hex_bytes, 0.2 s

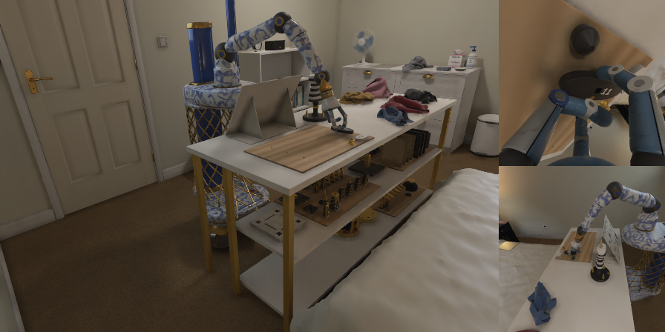R 401 450 1438, 26 91 -31, 58 -41 -70, 45, tips 0 28 103, 28 14 148, -28 15 148. Base. Camera 1249, -2 40 92, 100 5 0

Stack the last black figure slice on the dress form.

9027F75E97FC7948F8C9F800800800800800800800800800800800800
